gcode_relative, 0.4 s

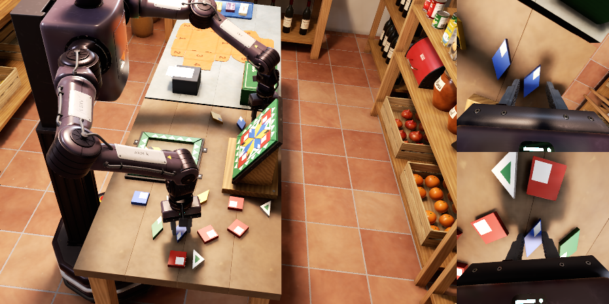R 352 -393 21, 1 0 -100, -97 -25 -1, 34. L 623 142 45, 0 0 -100, 96 27 0, 50. Base. Camera 421 -1185 1073, 5 74 -67, 100 0 7

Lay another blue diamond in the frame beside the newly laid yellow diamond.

T1 G91 G1 X-0.2 Y0.8 Z11.2 A0.0 B0.0 C0.0 S27.0
